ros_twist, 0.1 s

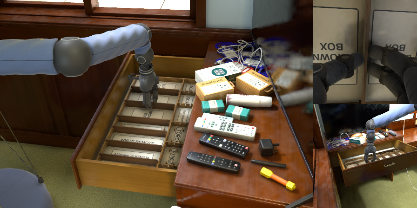R 855 -2 722, 2 8 -100, 33 94 9, 4, tips 0 -14 176, 15 12 178, -15 13 177. Base. Camera 808 -1457 1823, 4 79 -61, 99 -10 -7

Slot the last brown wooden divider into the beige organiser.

twist: {linear: {x: 0.000, y: 0.000, z: 0.000}, angular: {x: 0.00, y: 0.00, z: 0.00}}
gripper: {position: 0.017}
thumb: {thumb_x: 0.000, thumb_y: -0.011, thumb_z: 0.001}
index: {index_x: 0.000, index_y: 0.000, index_z: 0.000}
middle: {middle_x: 0.000, middle_y: 0.000, middle_z: 0.000}
cmd_vel: {linear: {x: 0.000, y: 0.000}, angular: {z: 0.00}}
